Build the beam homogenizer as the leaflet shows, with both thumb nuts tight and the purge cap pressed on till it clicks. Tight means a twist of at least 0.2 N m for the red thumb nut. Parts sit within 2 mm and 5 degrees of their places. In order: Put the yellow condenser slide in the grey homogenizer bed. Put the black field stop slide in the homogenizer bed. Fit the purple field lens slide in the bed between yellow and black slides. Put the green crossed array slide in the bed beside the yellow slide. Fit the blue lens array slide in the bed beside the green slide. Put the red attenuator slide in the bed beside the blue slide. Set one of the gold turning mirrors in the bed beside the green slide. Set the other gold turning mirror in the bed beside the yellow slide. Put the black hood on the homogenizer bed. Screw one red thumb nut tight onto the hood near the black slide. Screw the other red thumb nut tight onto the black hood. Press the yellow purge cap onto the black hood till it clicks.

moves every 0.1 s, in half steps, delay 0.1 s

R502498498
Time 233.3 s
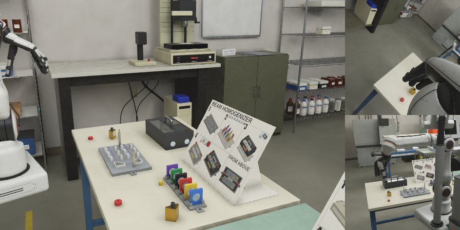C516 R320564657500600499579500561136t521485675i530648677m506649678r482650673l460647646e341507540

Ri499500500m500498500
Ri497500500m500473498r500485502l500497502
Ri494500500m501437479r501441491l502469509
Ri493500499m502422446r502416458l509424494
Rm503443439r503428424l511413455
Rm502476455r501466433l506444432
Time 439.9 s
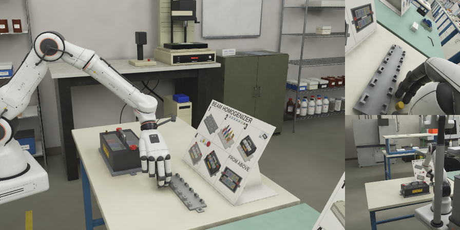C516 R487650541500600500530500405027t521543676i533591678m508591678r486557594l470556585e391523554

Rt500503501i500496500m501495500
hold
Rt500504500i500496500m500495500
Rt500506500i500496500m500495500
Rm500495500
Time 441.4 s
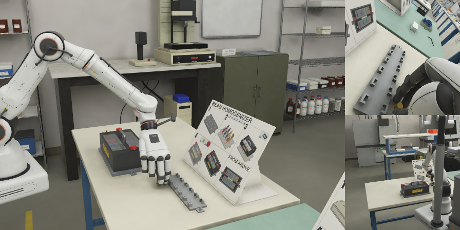C516 R487649541500600500530500405007t521550677i534578678m509579678r486557593l470556584e391523554

R496502498r500500496l501501496
R496484500498498500500i499494498r500500496l501501496
R496460506498492500500m500494498r500500496
R490432525500482500500r500501496l500501497
R483416545500474500500r500501496l500501497
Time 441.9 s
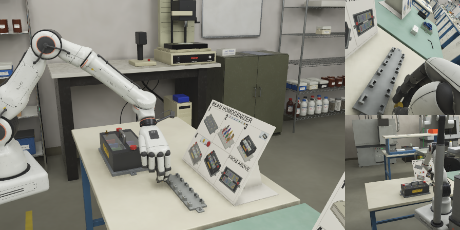C516 R486644542500600500534500406005t522552677i534578678m509578678r486557587l470557578e388522553

R473418562500470500500
R465430576500466500500r499501496l500501497
R458438583500464500500
R452446587500464502500
R448454586502464502500r500502498l500501498
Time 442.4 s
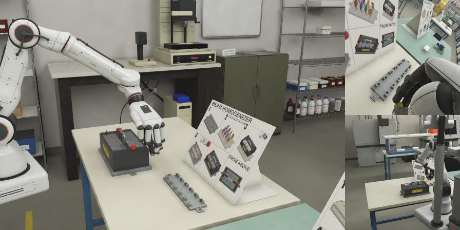C516 R478624562501600499561499421005t522552677i534578678m509578678r486558581l469559574e369512553

R444460584502464502500
R438466586502462502500
R436470586502462502500r499502499
R432474583502464502500
R430478581502464502500
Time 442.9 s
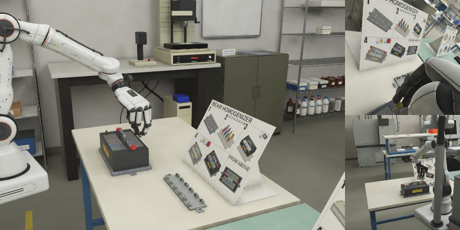C516 R462615585501600498585498447005t522552677i534578678m509578678r486561580l469559572e352508550

R426482579504462502500
R422486579504462502500
R418492576502462502500
R416496574502464504500
R415504572504464504500
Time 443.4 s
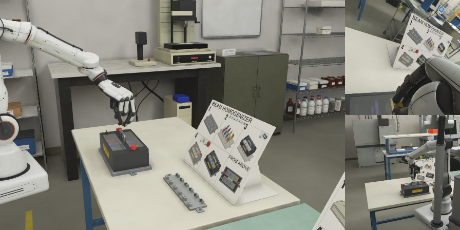C516 R441611607502600498598498479005t522552677i534578678m509578678r485561579l469559572e340506543

R415512566504464504500
R422524559502466502500
R432534547502470502500
R456542529502480504500
R479540511504490504500
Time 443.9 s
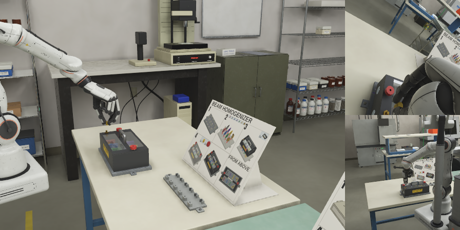C516 R421617623502600499600498510005t522552677i534578678m509578678r485561579l469559572e336507538

R494528504504494504500
R498510500
R500500498
hold
hold
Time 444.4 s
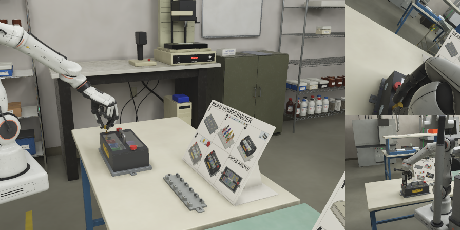C516 R419621624500600500599500513005t522552677i534578678m509578678r485561579l469559572e337507539

hold
hold
R502500496
hold
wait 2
R498500498496500496500
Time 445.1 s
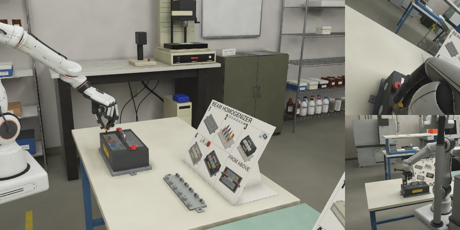C516 R419622623500600500599500513005t522552677i534578678m509578678r485561579l469559572e337507539

R498502500489500491500
R500504502487500491500
R500504502
R500504500
R500504498
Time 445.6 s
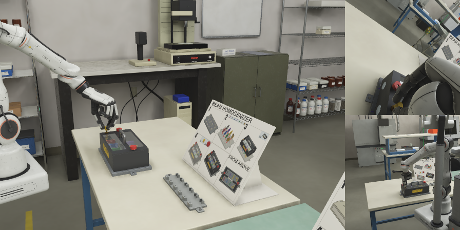C516 R420622623505600493599496513005t522552677i534578678m509578678r485561579l469559572e339506542

R500504498
R500504498
R500504498
R500504498t500512496i498493497
R500504498
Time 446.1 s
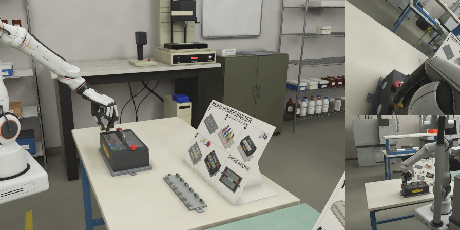C516 R420624623505600493599496513005t522552677i534578678m509578678r485561579l469559572e339506542

R500504498
R500504498
hold
hold
hold
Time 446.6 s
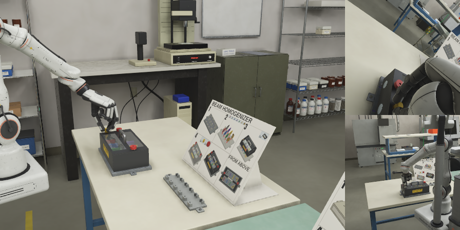C516 R420625623505600493599496513005t521552677i534577678m509578678r485561579l469559572e340506543

R498504502492500497500t501514496i498493498m500493497
R498510504486500495500t502522493i498489496m499489495
R498512502490500495500t502523492m499488494
R498514500
R500516498t503522492i497490496
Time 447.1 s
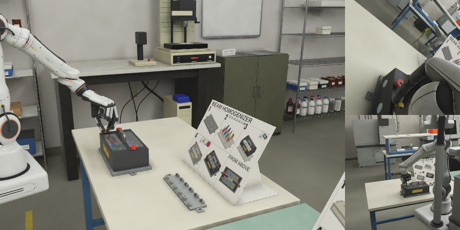C516 R420626623508599487599494514003t521553676i534576678m509578678r485561579l469559572e342507546

R500518498
R500520498
R500518498
R500514498
R500510498
R500504498
R500502498
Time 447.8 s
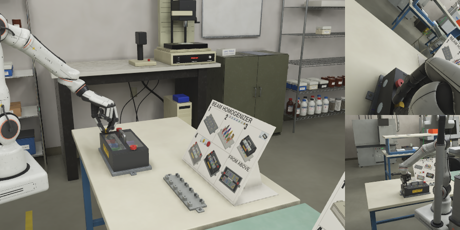C516 R420626623508599487599494514002t520553676i533576677m508578678r485561579l469559572e342507547

R500502498
hold
R500502500
hold
R500500500
R500498500
R500494500
hold
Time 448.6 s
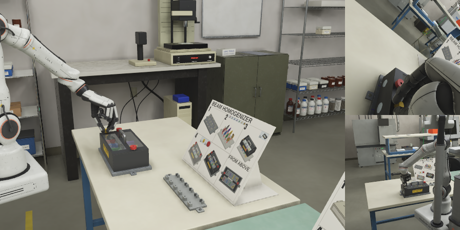C516 R419626623508599486599494514003t521553676i533576678m509578678r485561579l469559572e342507547

hold
R500498498
hold
hold
hold
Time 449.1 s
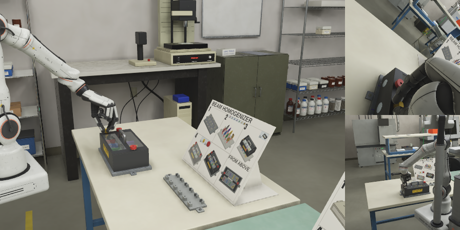C516 R420626623508599486599494514003t521553676i533577678m509578678r485561579l469559572e342507546

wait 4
Rt502521493i498490496m500489494
Rt501510497i499495498m500495497
Rt500499500i500501500m499500500r501500500l499500500
Rm499501500
Rt500498500i499502500m500501500
R500500498t500498500i499502500m501502500
Rt500497500i500503500m500503500r499500500l501500500
Rt500491500i500512500m500511499r499498506l502498505
Ri500514500m500512499r499498505l501499505
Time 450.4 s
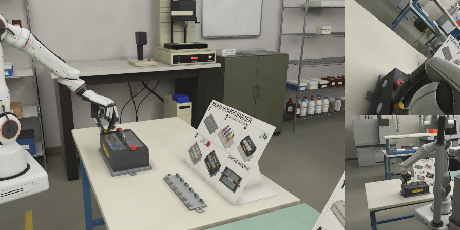C516 R420626623508599487599494514010t521550676i533580678m509582679r486561580l468559572e342507546

Rt501495500i500509500m501508499r500497510l501498505
Ri500502500m500501500l502497505
R500488498i500498500r500499507l502497505
R500468500r500500503l501498504
R500446500r500500503l500500503
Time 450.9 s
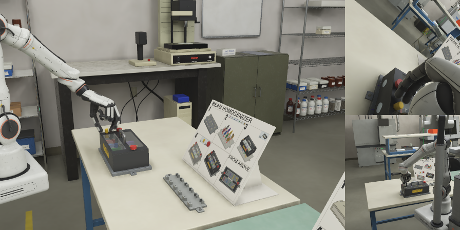C516 R419626623508599486599494514028t521542676i533592678m509592678r486557590l470556580e341507546

R498432498
R500424498l500501502
R500424498
R500436498
R500450498
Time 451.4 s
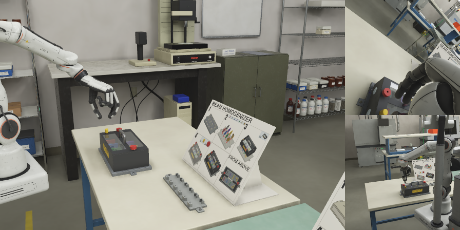C516 R420607623508599487599494514027t521542676i533591678m508591678r486557594l469555584e337507538

R500472498
hold
hold
hold
R500498498
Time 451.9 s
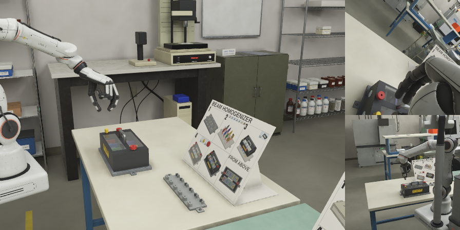C516 R419600623508599487599494514027t521542676i533591678m508591678r486557594l469556584e336507535

hold
hold
hold
hold
hold
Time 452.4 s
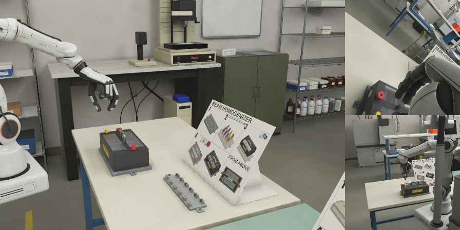C516 R419600623508599487599494514027t521542676i533591678m508591678r486557594l469556584e336507535

hold
hold
hold
hold
hold
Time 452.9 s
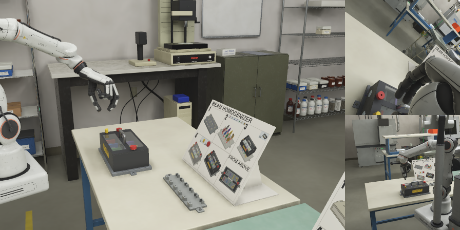C516 R419600623508599486599494514027t521542676i533591678m508591678r486557594l469556584e336507535

done
